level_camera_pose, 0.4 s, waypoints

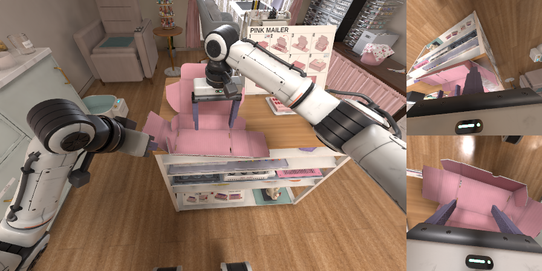R 37 390 401, -1 100 4, -99 -1 -10, 108. L -150 379 298, 19 83 52, -95 2 31, 0. Base. Head -3 48. Camera 1182, 0 74 67, 100 0 0
R509597350499600504401499490108 L463595325519583552405502531000 B500500500 E500500

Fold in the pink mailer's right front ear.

R523597336486597520406494466040 L473588335510594533402503520040
